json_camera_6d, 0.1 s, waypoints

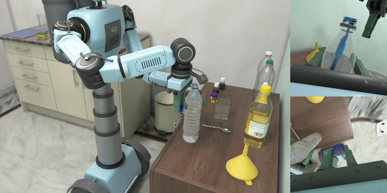R 122 36 886, 1 88 48, -51 42 -75, 31. L 206 35 1020, 18 47 -87, -98 10 -15, 70. Camera 1505, -2 -88 -47
{"right": {"position": [0.122, 0.036, 0.886], "rotation": [0.862, 0.233, -0.451, -0.507, 0.416, -0.755], "gripper": 0.031}, "left": {"position": [0.206, 0.035, 1.020], "rotation": [-0.013, -0.879, -0.476, -0.984, 0.096, -0.149], "gripper": 0.070}}

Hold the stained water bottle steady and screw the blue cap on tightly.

{"right": {"position": [0.138, -0.026, 0.891], "rotation": [0.950, 0.140, -0.280, -0.313, 0.461, -0.830], "gripper": 0.029}, "left": {"position": [0.207, 0.035, 1.020], "rotation": [-0.014, -0.879, -0.476, -0.984, 0.096, -0.148], "gripper": 0.067}}
